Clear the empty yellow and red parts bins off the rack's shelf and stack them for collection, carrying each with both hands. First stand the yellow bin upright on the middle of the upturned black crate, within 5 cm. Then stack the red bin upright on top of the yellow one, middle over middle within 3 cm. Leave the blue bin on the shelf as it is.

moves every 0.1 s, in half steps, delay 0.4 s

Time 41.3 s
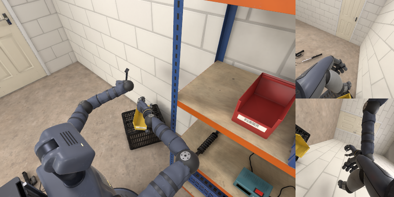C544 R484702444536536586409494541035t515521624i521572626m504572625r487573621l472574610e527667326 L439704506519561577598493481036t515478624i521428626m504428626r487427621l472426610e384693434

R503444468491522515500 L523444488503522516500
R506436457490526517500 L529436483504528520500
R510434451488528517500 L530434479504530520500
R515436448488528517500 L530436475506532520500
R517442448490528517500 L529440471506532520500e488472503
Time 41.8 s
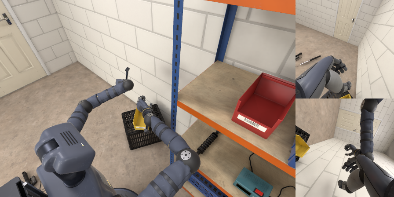C544 R485698442539540583411492545035t515521624i521572626m504572625r487573621l472574610e528662325 L441700505521562576597497476036t515478624i521428626m504428626r487427621l472426610e384691434

R521446448490528517500e490424459 L531442467506530520500e492468505
R525448445490528517500e486424453 L533446461506530520500
R529450443489528515500 L532450457506530522500
R531456441491528515500 L534450453506530522500
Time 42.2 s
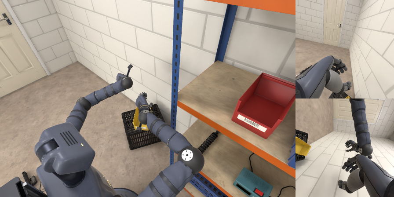C544 R487685431548552571424485563035t515521624i521572626m504572625r487573621l472574610e528647318 L447686501528563572589512455036t515478624i521428626m504428626r487427621l472426610e383686435

R534458439491526515500 L535454449506530520500
R536460436491526513500 L535458445506530520500
R538462436491526513500 L535460443506530522500e504474502
R540466436493526513500 L534462439508528521500e506476503
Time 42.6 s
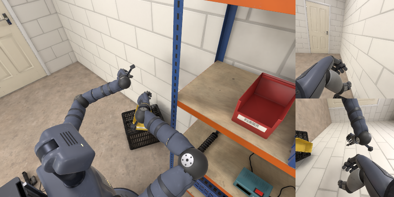C544 R492675420554562558439482577035t515521624i521572626m504572625r487573621l472574610e526633308 L453676494534565569575525439036t515478624i521428626m504428626r487427621l472426610e382680436

R544470436493526511500e501488470 L536464434508528519500e510478501
R546472435493526511500e503484444 L538466430508530521500e512478501
R548474435495526511500 L536468430508530521500e516476499
R548474433495526509500 L535470426508530521500e522476498
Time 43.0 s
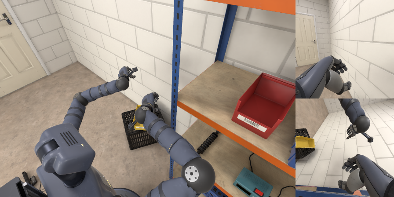C544 R500666404557572541459481589035t515521624i521572626m504572625r487573621l472574610e527626296 L462666480538568563552540425036t515478624i521428626m504428626r487427621l472426610e383676436

R550474433495524507500 L537472424508530519500e524476498
R552476435497524506500 L539474422510528519500
R552478437497524506500 L539478420510528521500
R553476439496524504500 L539476420510528521500
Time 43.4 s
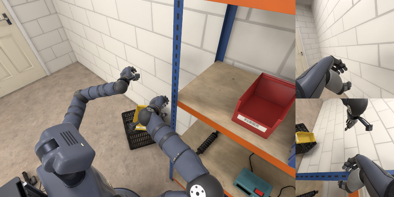C544 R510660389557578527479482596035t515521624i521572626m504572625r487573621l472574610e528623283 L470658465541570559528552419036t515478624i521428626m504428626r487427621l472426610e386671436

R551478439496522502500 L539478418510530519500e535472493
R553478441498522502500 L541478418510530519500e537468491
R555478443498522502500 L541478418510528521500e543466488
R557476446498522500500 L543480418512528521500e545468486
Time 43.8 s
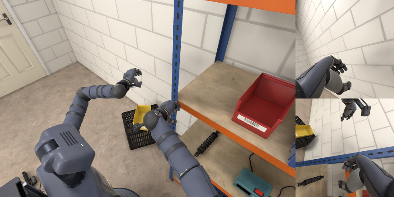C544 R521655374556581514498484599035t515521624i521572626m504572625r487573621l472574610e529623271 L478653448542572555501560420036t515478624i521428626m504428626r487427621l472426610e392666435

R558476452498522498500 L543480418512530519500e545466482
R560474458500522496500 L541478422512530519500
R565472462499520494500 L541478424512528519500
R569472465499520494500 L543478426512528519500
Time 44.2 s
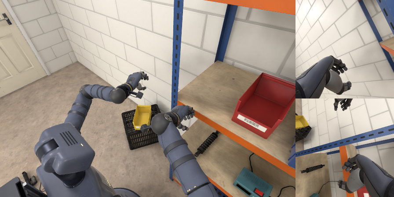C544 R532650361556583504515486598035t515521624i521572626m504572625r487573621l472574610e530625261 L487648430542575552475564428036t515478624i521428626m504428626r487427621l472426610e401659433

R574470471501520492500 L546476429514528519500
R581466481501518490500 L544474434514528519500
R585464488501518488500 L542472438514528519500e533466471
R590462498503518488500e497490516 L543474444514528517500e527468471
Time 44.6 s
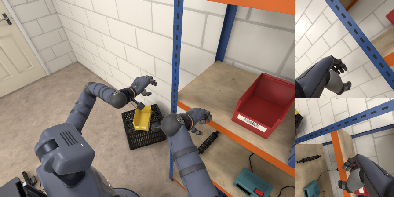C544 R546644351557582494530486594035t515521624i521572626m504572625r487573621l472574610e530627255 L496644413542576550451565442036t515478624i521428626m504428626r487427621l472426610e411652429

R593460507503516486500e496486524 L542474450513528515500
R590460514503514486500e499486534 L538474456513524515500
R584464518503512486500 L533478465511520513500
R568472518501508488500 L524484476509516507500
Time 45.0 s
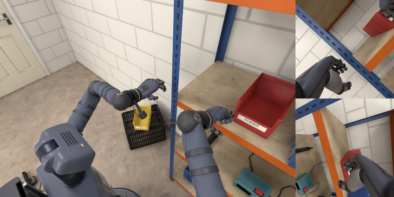C544 R561638346560579487540483590035t515521624i521572626m504572625r487573621l472574610e530628255 L504639399541577549433562458036t515478624i521428626m504428626r487427621l472426610e420645422

R548480516501504492500 L517488486505512506500
R521488512501502494500 L507492493502506502500
R504496504
L498500498
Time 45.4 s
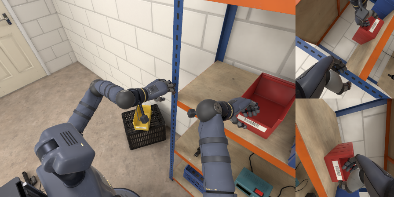C544 R583629347566573481550477584035t515521624i521572626m504572625r487573621l472574610e530625262 L514633388540577550419555480036t515478624i521428626m504428626r487427621l472426610e426639417

hold
R500502500t500506500i500495500m500496500r500496500l500497500
R504516500m500495500l500496500
R508536497t500506500i500494500m500495500r500496500l500496500
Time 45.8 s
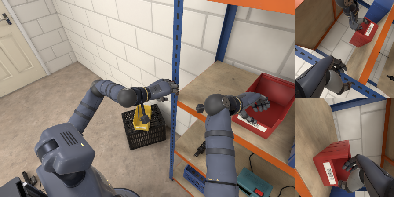C544 R590626349568570479551475582035t515521624i521572626m504572625r487573621l472574610e530625266 L516631386541577549417554486036t515478624i521428626m504428626r487427621l472426610e427639415

R514552495t500505500i500494500m500495500r500496500l500495500
R516558495t500504500i500494500m500495500r500496500l500495500
R512550495t500504500i500494500m500495500r500496500l500494500
R508534497t500504500i500494500m500495500r500496500l500494500
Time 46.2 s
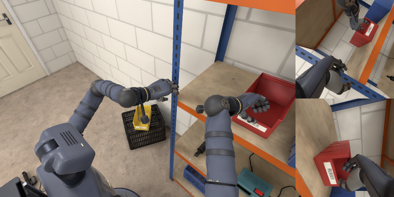C544 R590626349569570479551474582030t515524625i521569626m504570625r487571621l472573610e531626265 L516631386541576549417554486036t515478624i521428626m504428626r487427621l472426610e427639415

R504516500t500504500i500494500m500495500r500496500l500494500
R500504500t499505500i500494500m500495500r500496500l500494500
R498500500t499505500i500494500m500495500r500496500l500494500
Rt500505500i500498500m500495500r500496500l501494500
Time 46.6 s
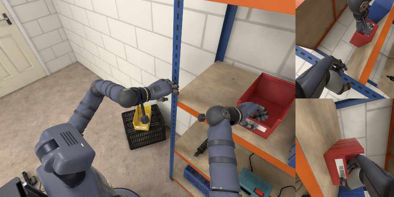C544 R593638348569570479551474582017t515530624i521562626m504563625r487565621l472566610e534630262 L516631386541576549417554486036t515478624i521428626m504428626r487427621l472426610e427639415

Rt500500499i500499499m500495500r500496500
Rt501508498i500494498m500499499r500491500l500494499
Rt502518493i499488496m500497498r500490500
Rt503529487i498483493m500494496
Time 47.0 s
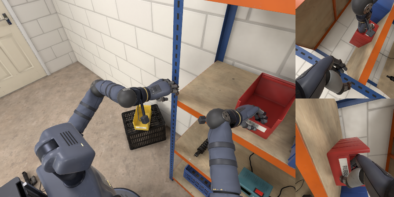C544 R594641348569570479551474582005t515536625i521555626m504557625r487560621l472558610e534631261 L516631386541576549417554486036t515478624i521428626m504428626r487427621l472426610e427639415

Rt504531485i498483492r502494498
Rt504531485i497483492m501494497r502492496
Rl501499500
hold
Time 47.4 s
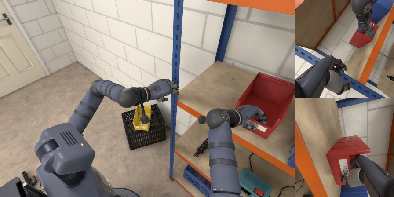C544 R594641348569570479551474582000t515537624i521552626m504553625r487554622l472551609e534631261 L516631386541576549417554486036t515478624i521428626m504428626r487427621l472426610e427639415

Rr502492496
hold
hold
hold
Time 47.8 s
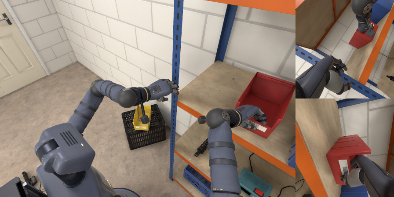C544 R593641348569570479551475582000t514538624i520550625m505552624r486553623l472549609e534631261 L516631386541576549417554486036t515478624i521428626m504428626r487427621l472426610e427639415

hold
R500496500
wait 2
Rt504530486i499484493m500495498r502491495
hold
R490498499 L504494498502504502500
R474498498500498500500 L509486493507510505500
R455498496502496500500 L519478488511516507500
R437498496502494500500 L531470485515522511500
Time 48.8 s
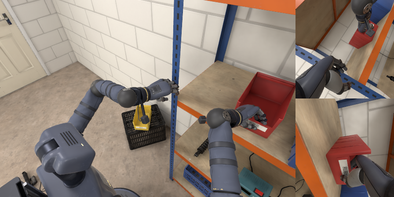C544 R594641348568570479551475582000t514539624i520550625m505552624r486553623l473549609e534631261 L516631386541576549417554486036t515478624i521428626m504428626r487427621l472426610e427639415

R427498495500494500500e488490477 L539466484517526512500
R425498495500494500500e486488479 L543464488519528514500
R425498495500492500500e490492481 L546466494519528514500
R423498493500492500500e492492481 L548470500519528512500
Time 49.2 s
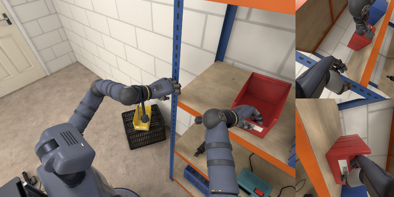C544 R589641348569570480550475583000t515538624i525550625m505552625r486552622l473549609e534631260 L519629385542576550415552494036t515478624i521428626m504428626r487427621l472426610e428638414

R423498493502492500500t504530486r503490495e490492483 L548472502517528512500
R423498493502492500500e489492487 L549474504517526514500
R423498493500492500500e489490489 L549474506519526514500
R421498493500492500500i494484493m499496498r501491495e487486491 L549478508519528514500
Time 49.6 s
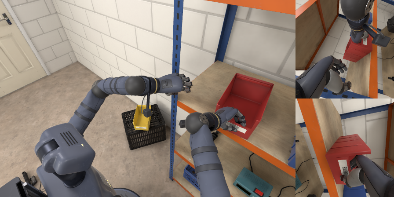C544 R573641347569570484545475586000t515538624i525550625m505552625r486552622l473549609e531629256 L528621382544573552411541518036t515478624i521428626m504428626r487427621l472426610e432634408

R425500493500492500500 L545484508517526514500e525478445
R435500494500492500500 L537488509515522513500e519474444
R447498495502494500500 L527488510511516509500e515480450
R464498497502496500500 L519494506509512505500e514488461
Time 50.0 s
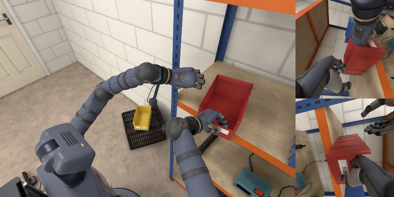C544 R556641346570570488540475588000t516538624i525550625m505552625r488552622l473549609e529627253 L539616383546572552413527541036t515478624i521428626m504428626r487427621l472426610e439631400

R478498500 L511496505506508501500e508494477
L504498504e503498492
L500498502500500500500e500498498
hold
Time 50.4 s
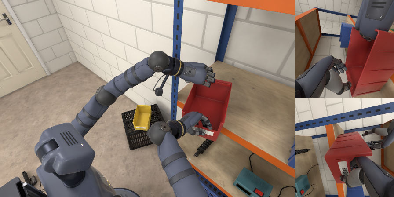C544 R542641345571570492535475590000t515538624i523549625m504552625r487553622l473549609e526624252 L548613385548571552419513557036t515478624i521428626m504428626r487427621l472426610e444627387

hold
L476498502500498500500t500494500i500506500m500505500r500505500l500505500
Rr502489494 L452500506500496500500e455490558
L437508514498492500500t500494500i500506500m500506500r500505500l500505500e442488568
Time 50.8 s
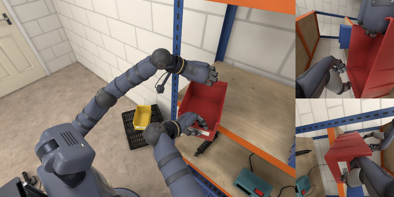C544 R539641345571570492535475591000t515538624i523549625m504552625r487553622l473549609e526623252 L549612385549570552421511560036t515478624i521428626m504428626r487427621l472426610e445626384

L437520514498488500500t500495500i500506500m500506500r500505500l500505500
L461544514498488500500t500496500i500506500m500506500r500505500l500506500
L489564515498490502500t500496500i500507500m500506500r500505500l500506500
L505560514498492502500t500496500i500507500m500506500r500505500l500506500
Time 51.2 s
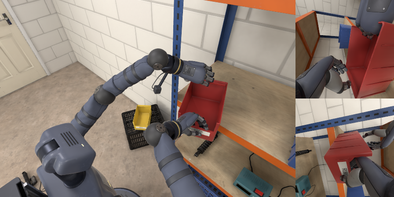C544 R540641344571570492535475590000t515538624i523549625m504552625r488553622l473549609e526623252 L545612386548570553420511559027t515474624i521433626m504432626r487431621l472430610e441625390

L507542509t500495500i500507500m500506500r500505500l500506500
L502520502500498500500t500495500i500507500m500506500r500505500l500506500
Lt500495500i500505499m500506499r500505500l500506500
Lt500495500r500505500l500505500
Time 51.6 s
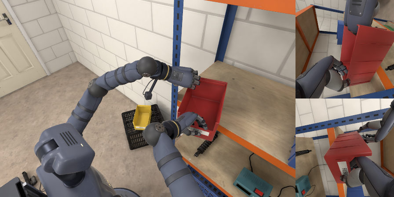C544 R539641345571570492534475591000t515538624i523549625m504552625r488553622l473549609e526623252 L536621389544570556415511552014t515469624i521440626m504439626r487437622l472437610e432627403

Lt501494498i499505498r500509500l500507499
Lt502483493i499511496m500504498
Rt506531485i496484492 Lt503473487i498517493m501507496r501505498
Lt504470485i498517492m501507496r502506497
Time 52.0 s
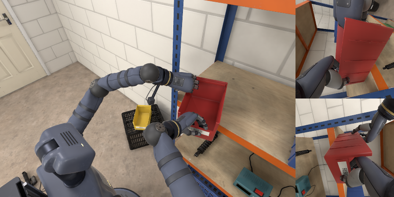C544 R539641345571570492534475591000t515538624i523549625m504552625r488553622l473549609e526623252 L537627390542571557414511550002t515464625i521448626m504447626r487444622l472444610e432629405

Ri497485493m501496498r501489494 Lt503470485i496517492m501507496
Ri499487494 L498500498r501504498
Lt503470486r501505498
Ri497486493m500497498r502489493 Li496518492m500507497
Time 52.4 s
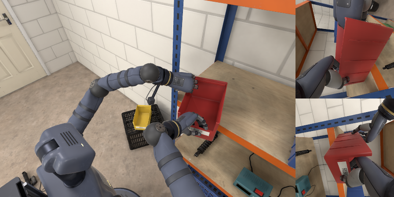C544 R539641345571570492535475591000t515538624i522549625m504552625r488553622l473549609e526623252 L537627390542571557414511550000t515462624i523450626m504449625r487449622l472451609e432629405

Ri494483491
R498496500 L500496500
R498480500r501490494 L500480500
R498462496i497485493m501496498r501491494 L497464494
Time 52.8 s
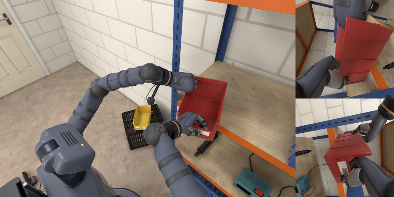C544 R539641344571570493534475591000t516538624i525549625m504552625r487553622l473549609e526623252 L537627390542571557414511550000t515461624i523450626m505449625r487449622l472451609e432629405

R490458475502498500500i498486494 L485460473500498500500
R476466454502494500500e505518469 L469466451500494500500e488466479
R458480440500490498500t505530486i494482491e513532465 L442478435500490500500e467462491
R444492441500484498500i492480490m500497499r501492495e513536465 L418490435500484500500e454464500
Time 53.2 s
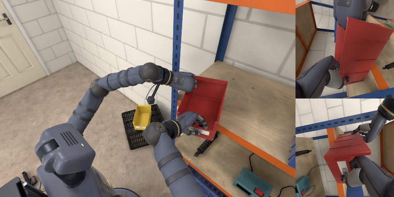C544 R539639345571570493534475591000t515538624i521549625m504552624r488553621l473549609e526623252 L537625391542571557414511550000t515462624i522450626m504449625r487450622l472451609e432629404

R431500454500480500500i494481491 L401500449500478500500e446466505
R427504469500478500500i498485493e504520478 L394504462500476500500e442466505
R428508485500476500500i499486494e507516493 L391508476500474500500e440470508
R432512498500474500500i500488495 L390512488500472500500e440474508
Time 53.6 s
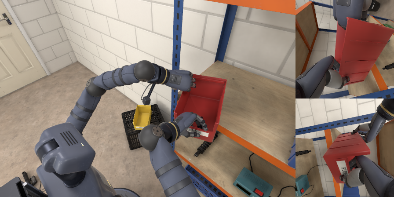C544 R536633338571570495531475592000t516538624i527549625m505552624r488553620l473549609e526626246 L533619384540571558413511548000t515462624i522450626m504450625r487450622l472451609e429623401

R433516518500472500500i502489495 L392516504498470502500e439480510
R435518536500470500500 L393518520498468502500e437486512
R443522561500468502500 L401522541500468502500e438496520
R453524581502468502500i500486494m500496498r502492496 L413524558500468500500e438504526
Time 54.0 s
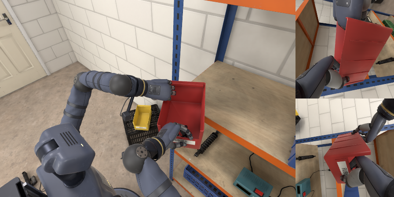C544 R520633329571570508514475596000t514538624i518550625m505552625r487554620l473549609e527631241 L508620374530570564406511531000t515462624i522450626m504450625r488450622l472451609e417616402

R467528595502472500500 L428528571498470500500e443514531
R473530601502474500500i497484493 L441532578498474502500e449522533
R479532602502476502500i492481491r501493496e511490573 L453534583500476502500e453528534
R483532602502480502500i495482492e507492574 L462534584500478500500e457532534
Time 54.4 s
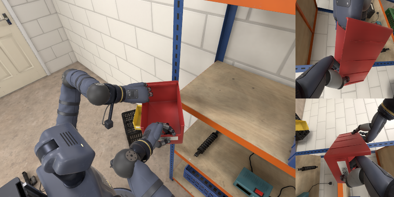C544 R507637337568570523493475597000t515539624i520550625m505553625r487554620l473549609e528629245 L485623378515570570401511510000t515462624i522450626m504450625r488450622l472451609e404613406

R487534602502482500500i499486494e507498580 L468536585500480500500e459536534
R489538603502482500500r500494497e508506582 L470538587500482500500t504469485i497517492m501505497r501505497
R491540601502482500500 L474542587500484500500
R491540599504484500500 L478544586500484500500
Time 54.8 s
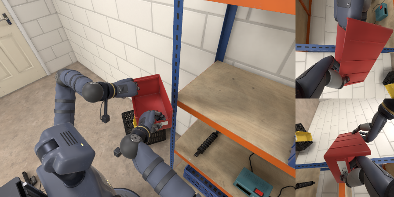C544 R501644359561570536474475593000t516538624i520550625m505552625r488554620l473549609e531627260 L471630395501571571401511490000t515462624i522450626m504450625r488450622l472451609e392618413

R491542599504486500500 L480546586500486500500
R493544599502486500500 L482546586500486500500
R493544597502488500500 L482550586500488500500
R493548597504488500500 L484552586502488500500e465542517
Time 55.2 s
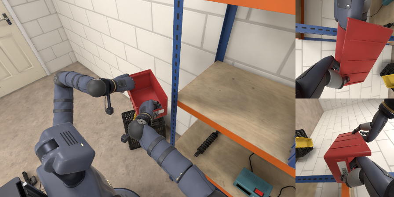C544 R498653382556571543462476589000t515538624i520550625m505552625r488554620l473549609e532627278 L465638413492571570403511477000t515462624i522450626m505450625r488450622l472451609e383626420

R491550595504488500500 L484554586502490500500e465540513
R489552593504490502500 L484554584500490500500
R488554591502492502500 L481558582500492500500
R486556590502492500500 L481562582500492500500
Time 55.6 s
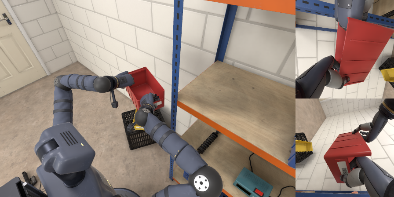C544 R497661402552571548454476586000t515538624i520550625m505552625r488554620l473549609e532633296 L461647430485571569406511468000t515462624i523450626m505450625r488450622l472451609e376636426

R484560588504492500500 L479564582502492500500
R482562586504492500500t504531485r501495497 L479566580502494500500
R480566584 L477568576
R477566580502496502500 L475570575500498500500e470536499
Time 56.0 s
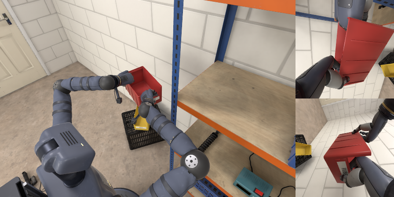C544 R495675426548571552448475582000t515538624i520550625m505552625r488554620l473549609e528641314 L457661451479571567409511461000t515462624i523450626m505450625r488450622l472451609e369646429

R473570577e452568563 L473574573e470532497
R471572573504498500500r500496498 L470574571502498498500e472534497
R466572565 L470574565e476532496
R465568555e440574546 L469572557
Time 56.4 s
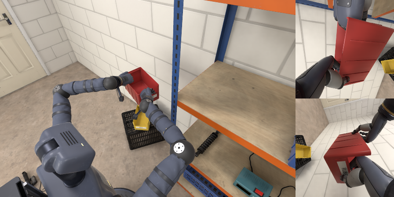C544 R492689445546570554444476579000t515538624i520550625m505552625r488554619l473549609e520651329 L452675468476571566411510456000t516462624i523450626m505450625r488450621l472451609e363655430

R470554541e451568533 L474558543500502500500
R478540526502502502500 L482540528500504500500
R489518513 L491518511
hold
